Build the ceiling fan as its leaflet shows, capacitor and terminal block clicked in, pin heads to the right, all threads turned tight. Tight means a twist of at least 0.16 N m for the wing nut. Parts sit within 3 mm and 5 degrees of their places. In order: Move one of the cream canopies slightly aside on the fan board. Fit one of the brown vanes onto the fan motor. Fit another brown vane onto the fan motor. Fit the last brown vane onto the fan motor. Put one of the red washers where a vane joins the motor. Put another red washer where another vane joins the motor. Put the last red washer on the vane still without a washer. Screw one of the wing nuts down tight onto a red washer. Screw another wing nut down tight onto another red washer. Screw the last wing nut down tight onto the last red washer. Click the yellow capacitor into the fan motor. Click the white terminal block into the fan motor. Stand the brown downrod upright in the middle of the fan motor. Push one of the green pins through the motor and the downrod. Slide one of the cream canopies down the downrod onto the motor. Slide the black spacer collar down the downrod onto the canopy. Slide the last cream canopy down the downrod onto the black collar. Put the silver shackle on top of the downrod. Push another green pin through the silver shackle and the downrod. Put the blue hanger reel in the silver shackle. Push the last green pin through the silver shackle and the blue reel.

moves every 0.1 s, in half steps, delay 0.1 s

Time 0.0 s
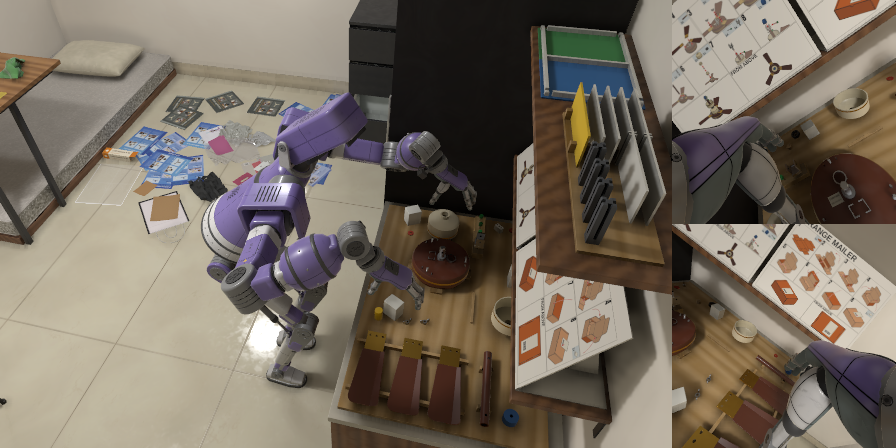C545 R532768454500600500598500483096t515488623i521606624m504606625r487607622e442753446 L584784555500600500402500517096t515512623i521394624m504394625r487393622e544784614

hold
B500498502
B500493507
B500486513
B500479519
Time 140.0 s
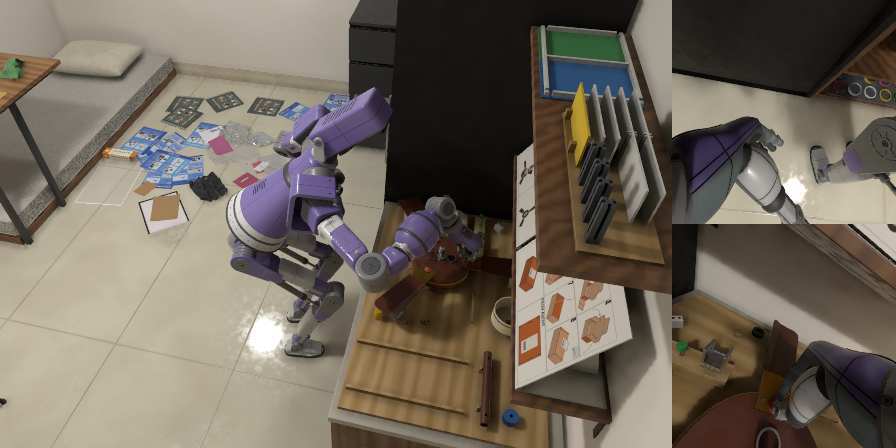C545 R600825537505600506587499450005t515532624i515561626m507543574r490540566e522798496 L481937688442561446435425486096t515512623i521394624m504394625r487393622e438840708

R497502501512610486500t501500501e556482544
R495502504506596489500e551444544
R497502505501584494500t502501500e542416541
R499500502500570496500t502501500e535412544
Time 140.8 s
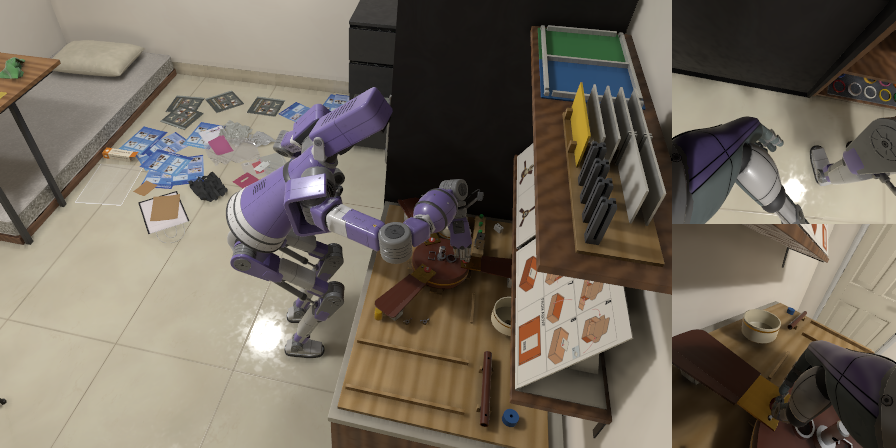C545 R599825537523597498493499400006t515531625i516561626m507543574r490540566e538782511 L481937688442561445435425486096t515512623i521394624m504394625r487393622e438840708

Rt502503499
R501498498502492501500e496486495
R502494496502454505500t501503499e467470473
R503486495500410509500
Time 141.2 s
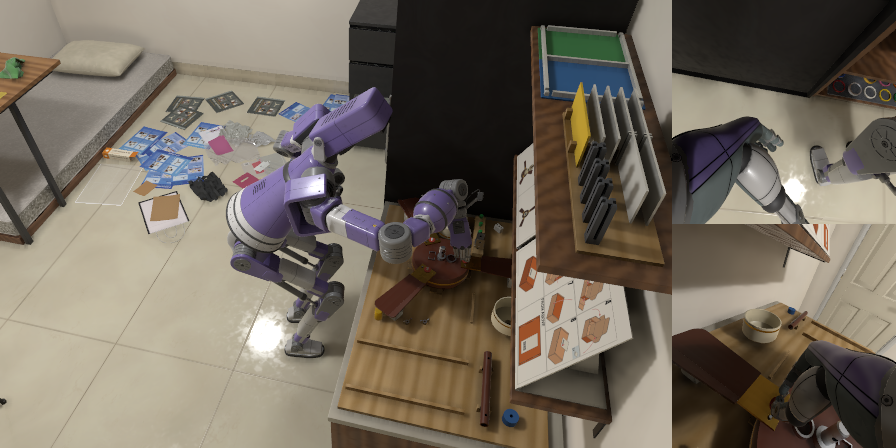C545 R599825537523597499496500400006t515532625i516561626m507543574r490540566e537781511 L481937688442561445435425486096t515512623i521394624m504394625r487393622e438840708

R503482495498388512500
R504482497492384514500t499500500
R504486500488386514500t499499500
R503490504482386513500
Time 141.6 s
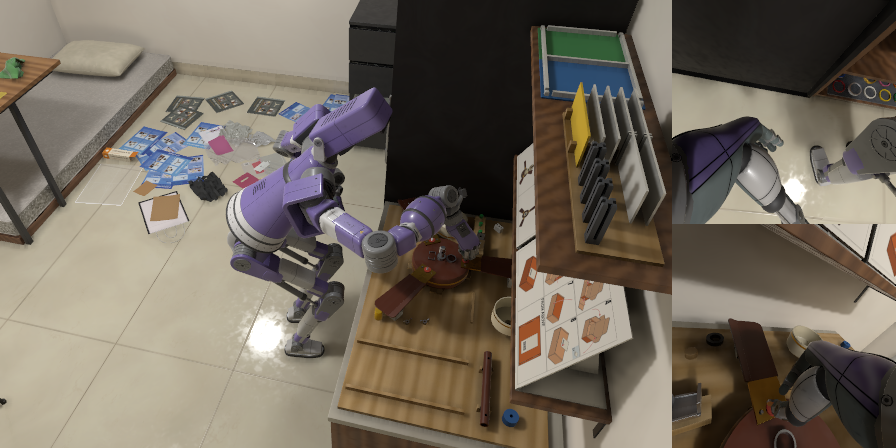C545 R600822537510599509564500424003t516534624i515561625m507543574r490540566e524780499 L481937688442561445435425486096t515512623i521394624m504394625r487393622e438840708

R503494504477384508500e461506476
R503498504477384505500
R500500504478386499500
R498500504481390494500
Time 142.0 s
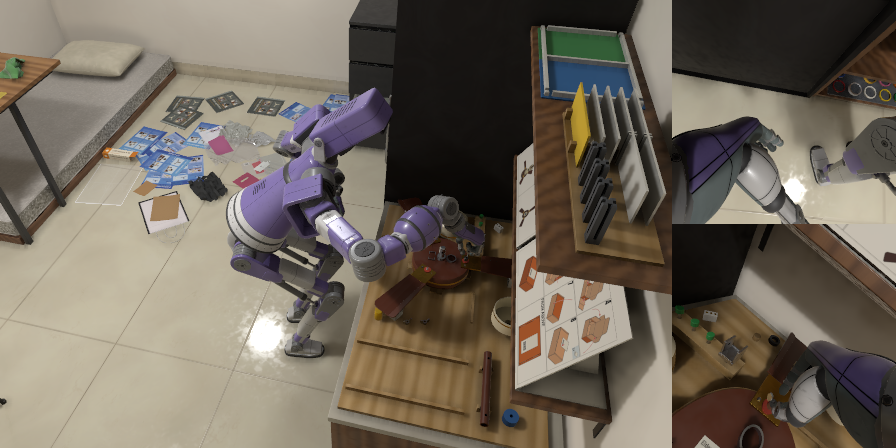C545 R600821537499600495600501499004t515533624i515561625m507543574r490540566e516782494 L481937688442561445435425486096t515512623i521394624m504394625r487393622e438840708

R496502500484390491500
R496500500487392491500
R496500498493398492500e510506503
R496500498497398494500
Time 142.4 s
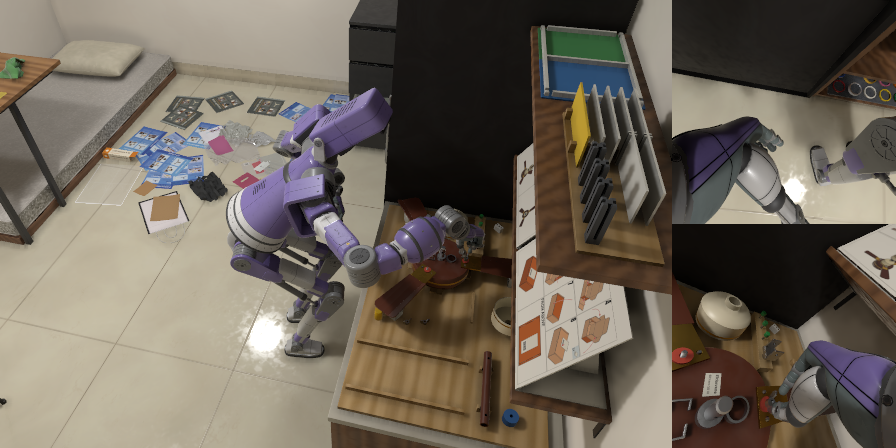C545 R599821537512598487571500571004t515533624i515561625m507543574r490540566e513786492 L481937688442561446435425486096t515512623i521394624m504394625r487393622e438840708

R497500496497396496500
R500502496500390500500
R501508498501408503500e574498549
R502524501501450503500e538500530
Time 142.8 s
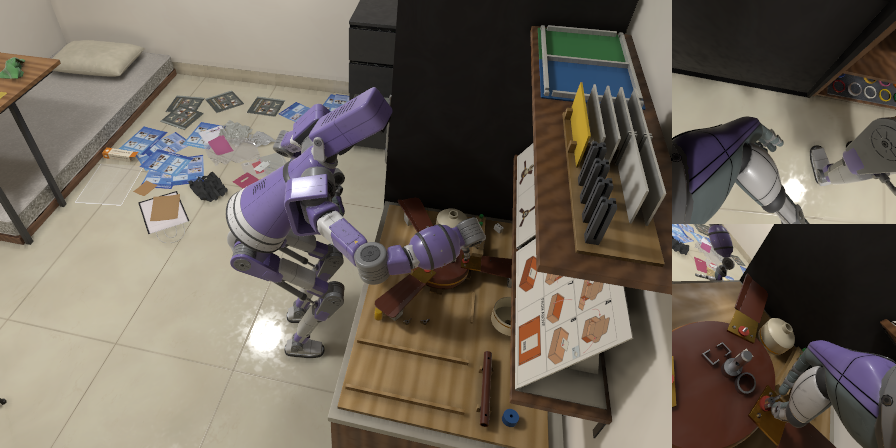C545 R599821537521598500501500600004t515533624i515561625m507543574r490540566e523787497 L481937688442561445435425486096t515512623i521394624m504394625r487393622e438840708

R500526500498508499500
R497518501498564499500
R498506504498598499500
R500500504500608500500
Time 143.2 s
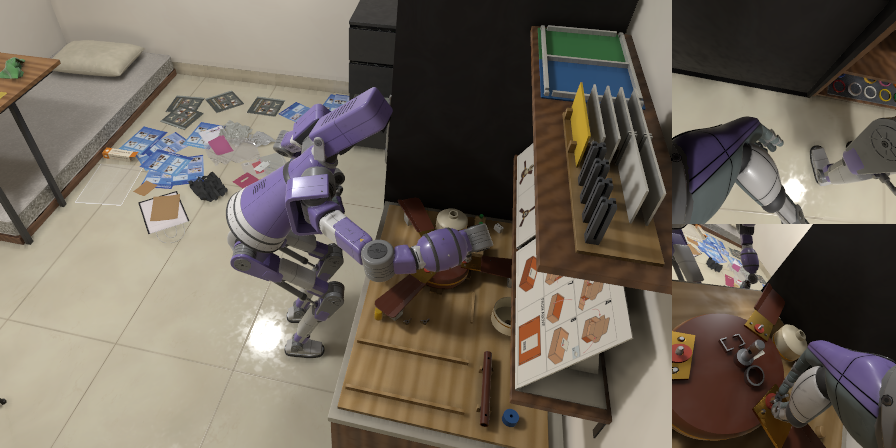C545 R599825537521598500500500600005t515533624i515561625m507543574r490540566e523788497 L481937688442561446435425486096t515512623i521394624m504394625r487393622e438840708

R503498504504604502500t501500500e454490475
R504498502506602506500
R504498502510600507500
R504500500514604508500
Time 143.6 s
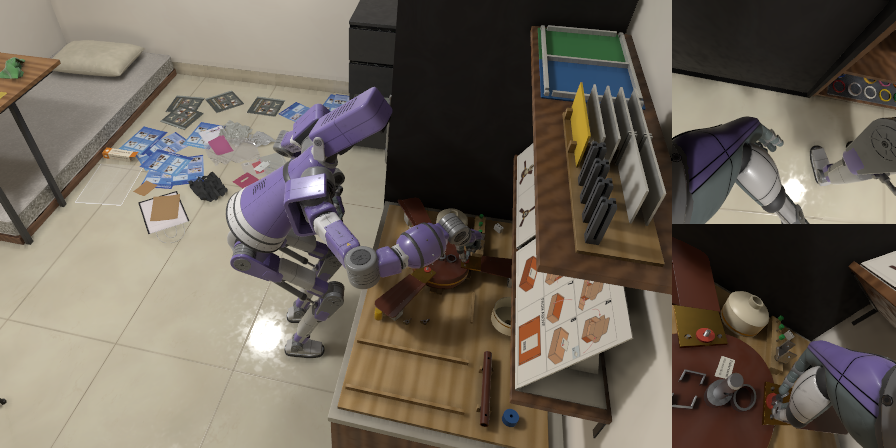C545 R599825537512598487569501572005t514532624i516561626m507543574r490540566e513786491 L481937688442561445435425486096t515512623i521394624m504394625r487393622e438840708

R505500498519608508500e513486509
R505500496523614503500
R503498495523614499500
R500500496523616495500t502501501e531490519
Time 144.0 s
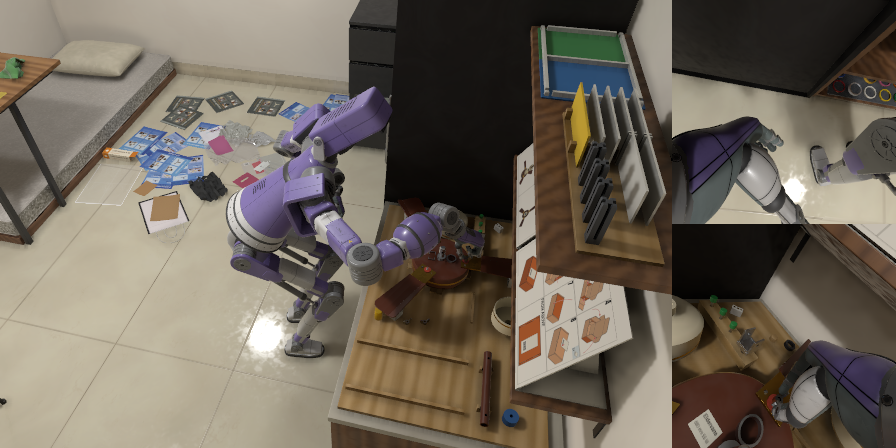C545 R600825537499600496600501502006t514532624i516561626m507543574r490540566e515784493 L481937688442561445435425486096t515512623i521394624m504394625r487393622e438840708

R497500496522614489500
R496500498517618486500e549482536
R496502500510616485500e560476549
R496500503505614487500t501502499
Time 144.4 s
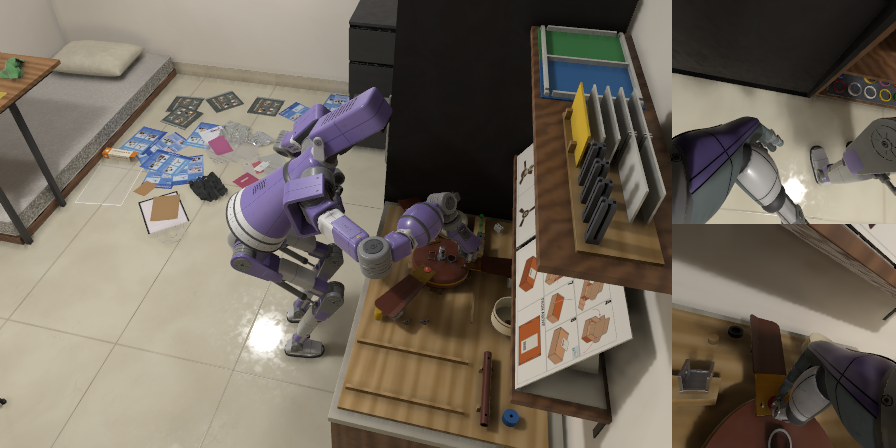C545 R600825537509599510566501425006t515531625i516561625m507543574r490540566e524782498 L481937688442561446435425486096t515512623i521394624m504394625r487393622e438840708

R497502505503614490500e570472572
R500502504501582494500e548466558
R499498502499536497500t502503499
hold
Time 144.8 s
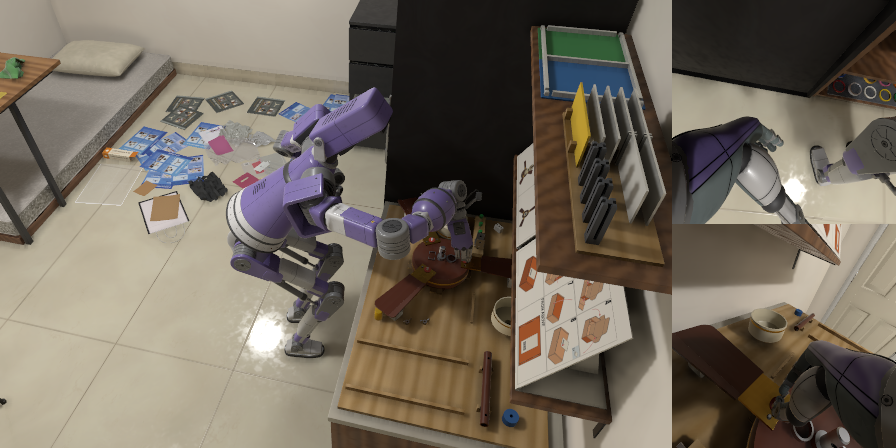C545 R600825537522598500497500400006t514532625i515561626m507543574r490540566e536776511 L481937688442561446435425486096t515512623i521394624m504394625r487393622e438840708

hold
R504494497500452504500
R505486496499406506500e438498439
R503480495497386510500e428500436
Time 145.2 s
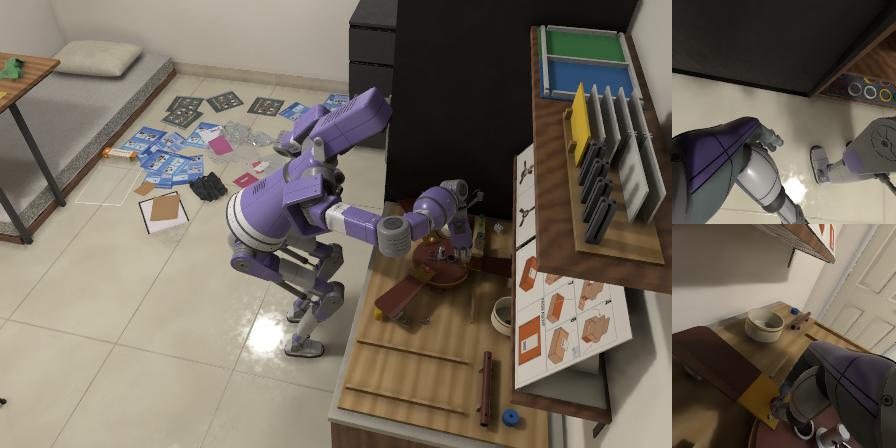C545 R600825537520598502507500400005t515533624i515561626m507543574r490540566e534776509 L481937688442560445435425486096t515512623i521394624m504394625r487393622e438840708

R503482499492384514500e432506445
R505488503487384516500t499499500e446518457
R504492505482384513500e457530465
R503496504479384509500t499498500e464524474
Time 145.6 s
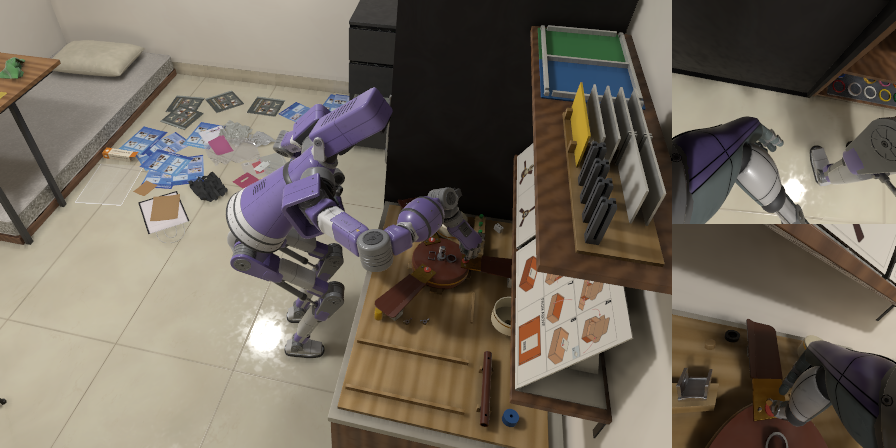C545 R600821537506600507579500439003t516534624i515561625m507543574r490540566e521777498 L481937688442561445435425486096t515512623i521394624m504394625r487393622e438840708

R500500504477384505500
R498500504478386499500
R496500503480390496500
R496500503484394491500
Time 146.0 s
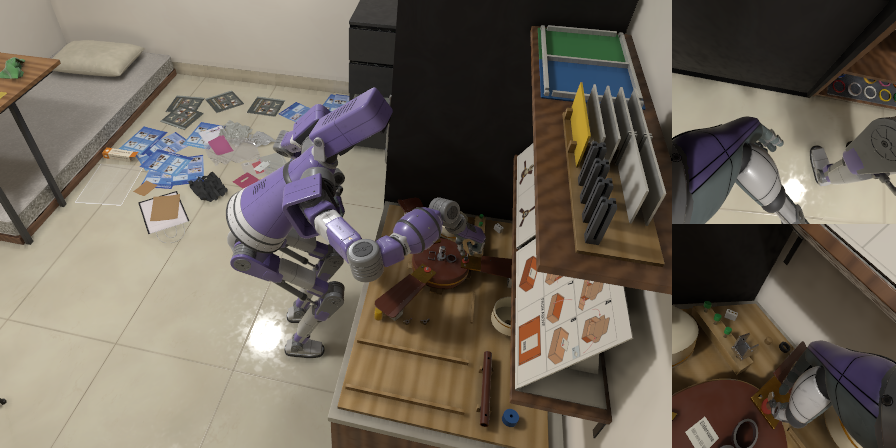C545 R600821537501600492598500519005t515532624i515561625m507543574r490540566e515782493 L481937688442561445435425486096t515512623i521394624m504394625r487393622e438840708

R497502501489398492500
R496502498491398491500
R497500496495400493500
R497500496497398496500
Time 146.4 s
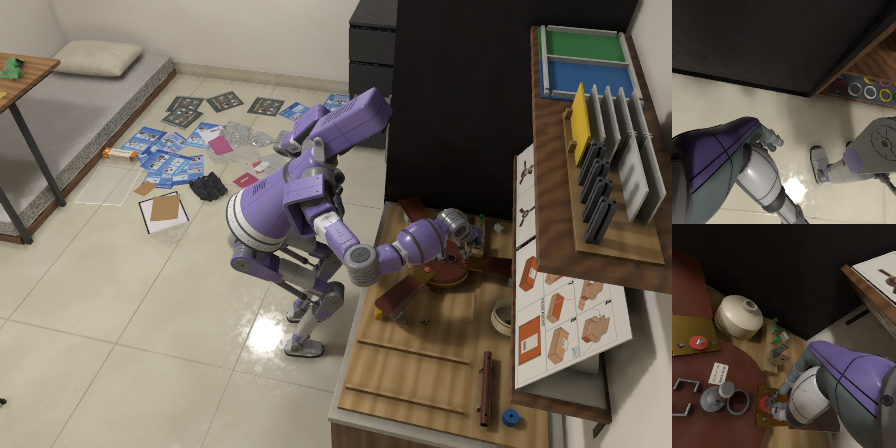C545 R599821537516598488557500582005t515532624i515561625m507543574r490540566e514785492 L481937688442561445435425486096t515512623i521394624m504394625r487393622e438840708

R499502497500390500500
R501506498501402503500
R502522501501446503500
R500528500499500502500
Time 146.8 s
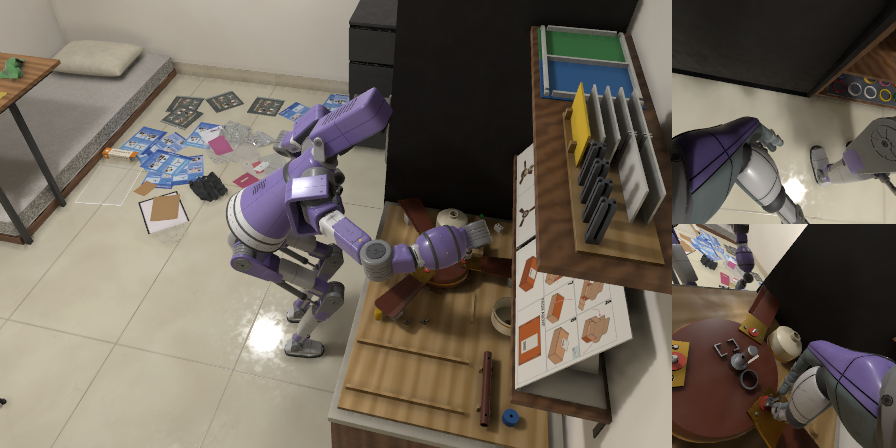C545 R600821537521598503486500599005t515532624i515561625m507543574r490540566e526787500 L481937688442561446435425486096t515512623i521394624m504394625r487393622e438840708

R498520499496560498500e446500461
R499506502497598496500e425490450
R500500504500604500500
R503500504504602502500
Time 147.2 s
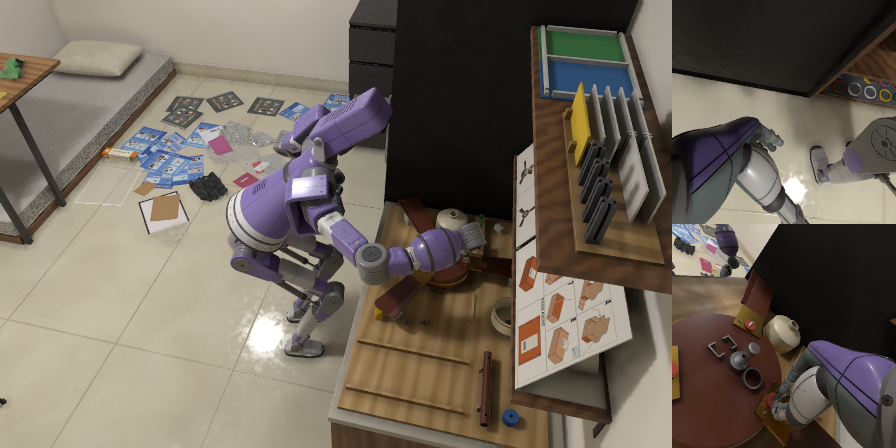C545 R599825537521598495518501598006t515532624i515562626m507543574r490540566e519787495 L481937688442561445435425486096t515512623i521394624m504394625r487393622e438840708

R504500502506600506500
R504500502510600507500
R504500500514604508500t500501501
R505500498519608506500e511486508
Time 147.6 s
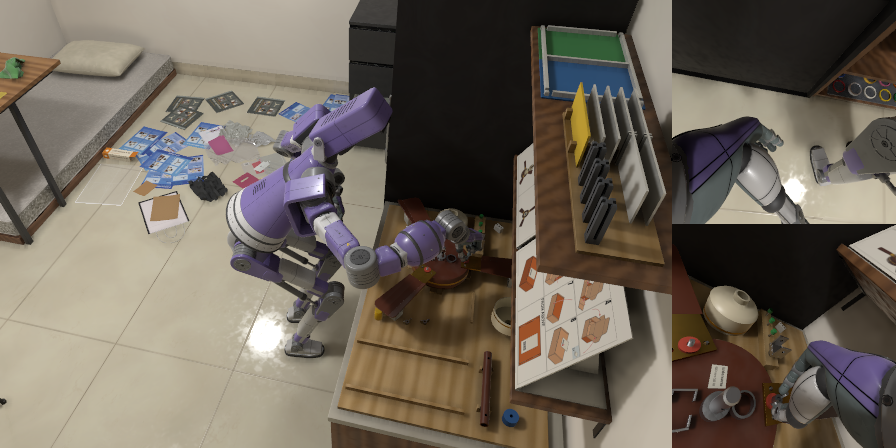C545 R600826537509599487580501560006t515532624i515562626m507543574r490540566e513786491 L481937688442561445435425486096t515512623i521394624m504394625r487393622e438840708

R505500496521610503500
R501500494523614499500t501502500
R500500496524616493500e531490519
R497500496524616490500t502503499
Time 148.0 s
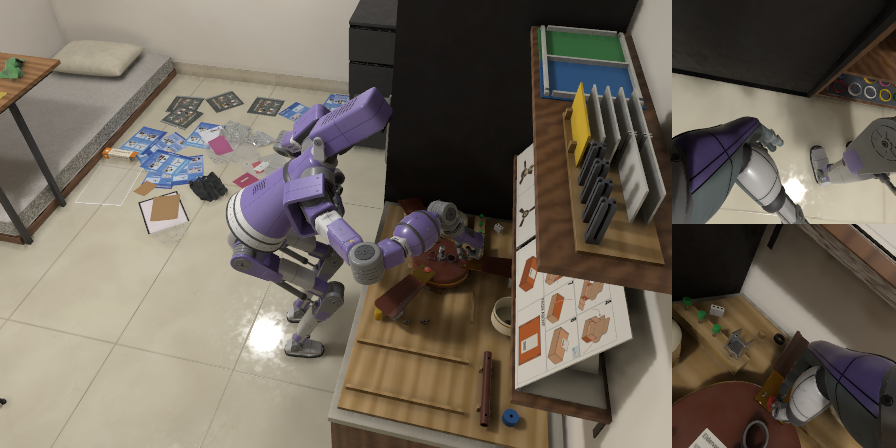C545 R600826537500600499598500482006t514531625i516561626m507543574r490540566e517784494 L481937688442561445435425486096t515512623i521394624m504394625r487393622e438840708

R496500498518614487500e546488532
R496502500513616484500e558480545
R496500503508616486500t502502499
R498500504504616489500e574472574
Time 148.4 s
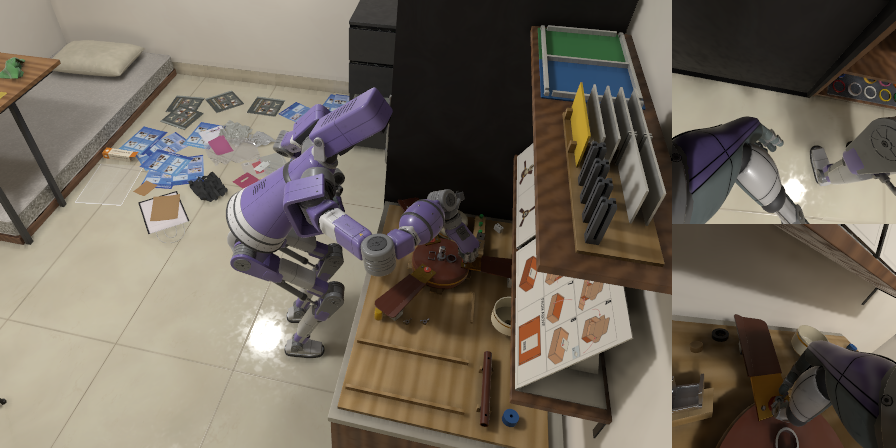C545 R600826537514599509552500415005t514532625i516561626m507543574r490540566e526781500 L481937688442561446435425486096t515512623i521394624m504394625r487393622e438840708

R500500504501586494500e554466564
R501498503499540497500
hold
hold
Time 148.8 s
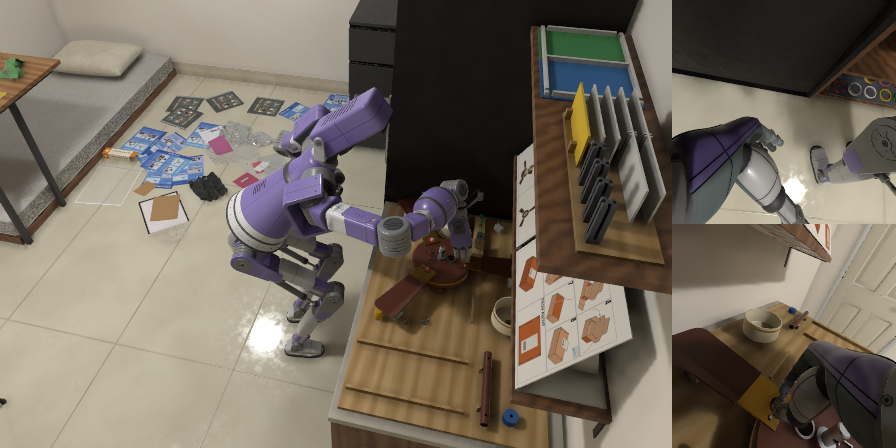C545 R599825537523597498494500400005t514533624i515561626m507543574r490540566e537776512 L481937688442561445435425486096t515512623i521394624m504394625r487393622e438840708

R501500498501492503500t503502500
R502494496500452504500
R502486496500410509500e440494442
R502482496498390512500e430496439
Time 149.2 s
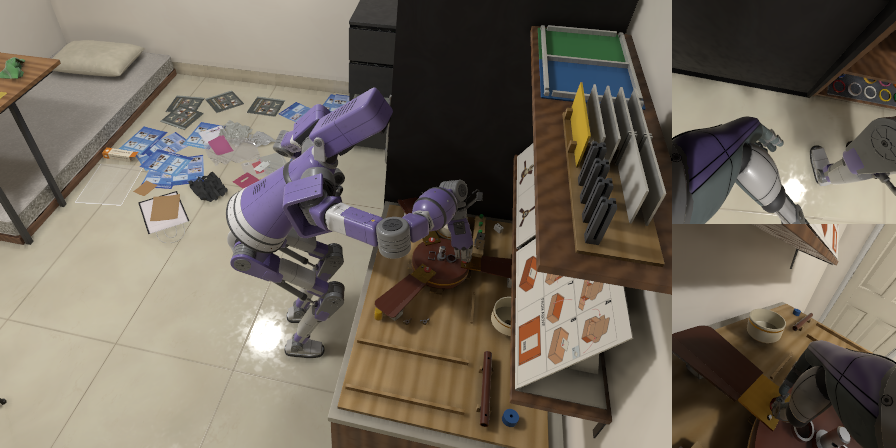C545 R600825537521598502508500400005t515532624i515561625m507543574r490540566e534776509 L481937688442560445435425486096t515512623i521394624m504394625r487393622e438840708

R504482500492386514500t501501500e434506446
R505488503488382514500t499499500e442516455
R503490504483384514500e451516464
R501496503479382509500e461514475
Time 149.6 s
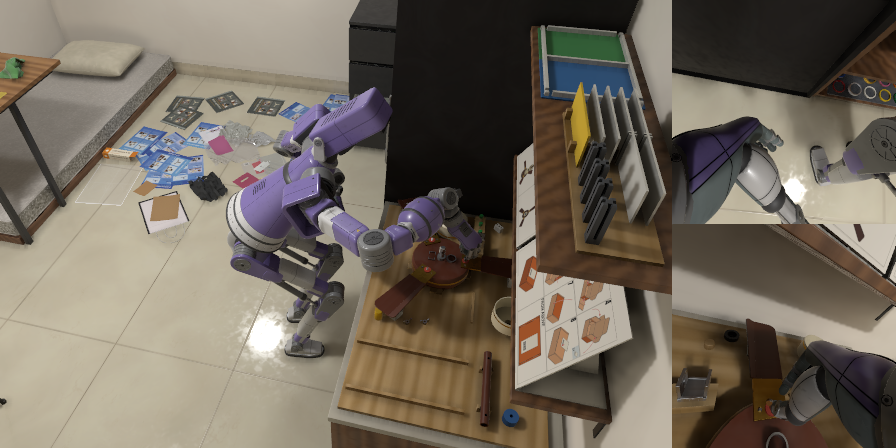C545 R600822537505600507579500438003t517534624i515561625m507543574r490540566e521777498 L481937688442561445435425486096t515512623i521394624m504394625r487393622e438840708

R502498505477384504500t499499500
R500500504478386499500
R498500504480392496500
R496502503483396493500
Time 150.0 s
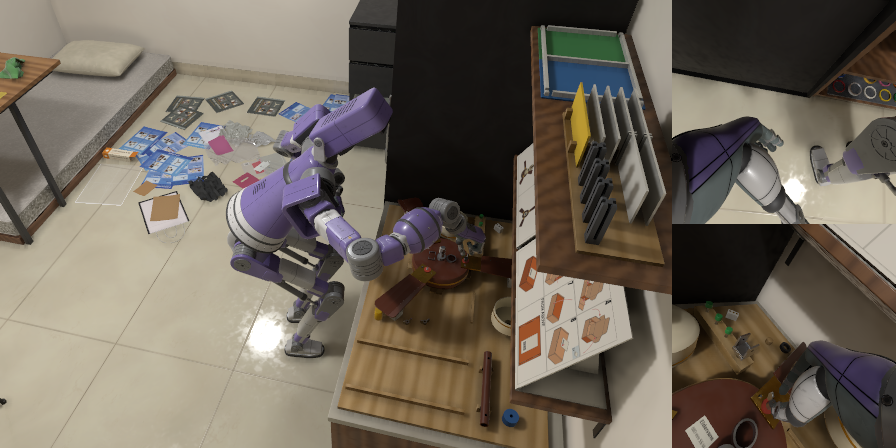C545 R600821537501600491598500520005t515532624i515561625m507543574r490540566e514780493 L481937688442561445435425486096t515512623i521394624m504394625r487393622e438840708

R496502500489396492500
R496500498493398492500
R497500496497396494500e530522512 Le500498500
R497500496499394497500
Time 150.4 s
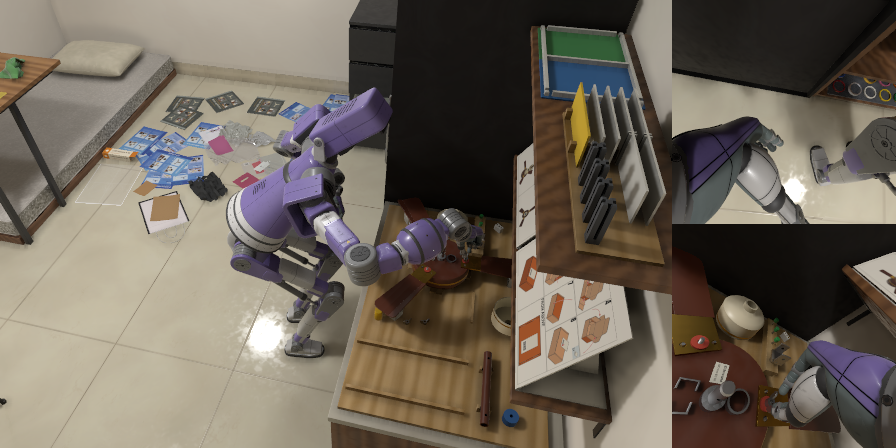C545 R599821537516598489556500583005t515532624i515561625m507543574r490540566e514784492 L481937688442561445435425486096t515512623i521394624m504394625r487393622e438840708

R500502496500388500500
R501508498502406501500
R500524500501452503500
R499528502497508501500
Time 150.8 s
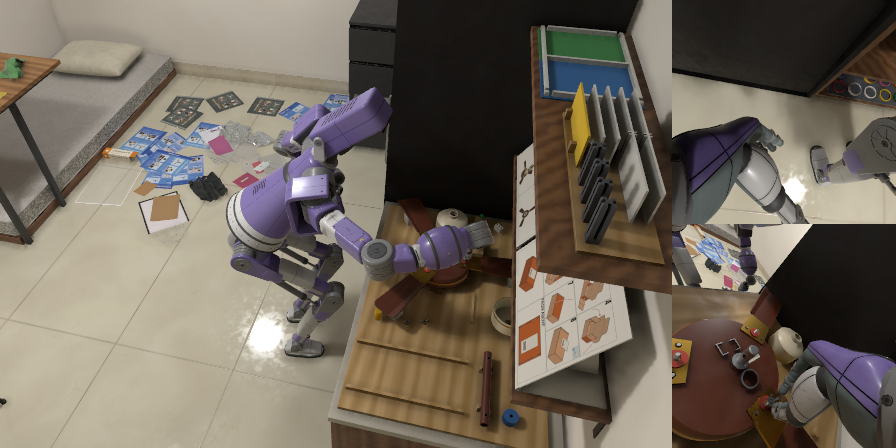C545 R600822537520598504484499599005t515532624i515561625m507543574r490540566e527787500 L481937688442561446435425486096t515512623i521394624m504394625r487393622e438840708

R499518502496564498500
R499506502499598497500e425494450
R500500504500606500500
R503498504503604504500
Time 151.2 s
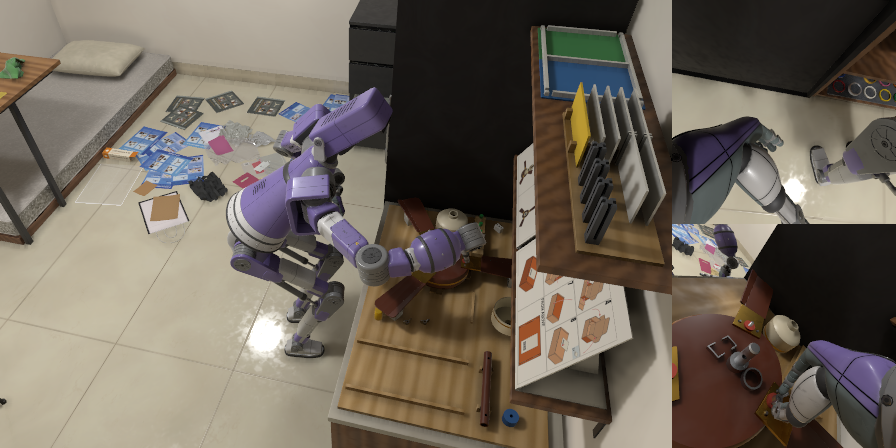C545 R599826537520598495519501598006t515532624i515562626m507543574r490540566e519788495 L481937688442561445435425486096t515512623i521394624m504394625r487393622e438840708

R505498503506602506500
R504498500508600507500t501501500
R504498500514604508500e504488502
R504500497519608506500
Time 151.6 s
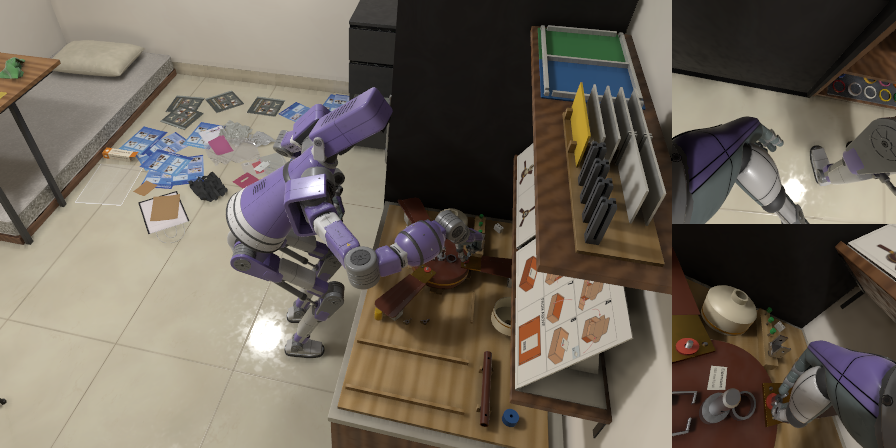C545 R600826537508599487581501558006t514532624i516561626m507543574r490540566e513787491 L481937688442561445435425486096t515512623i521394624m504394625r487393622e438840708

R503500495521612503500
R502500496523614499500t502502500e525490516
R500500496524618493500
R497500496522616489500e539486525 Le499500502
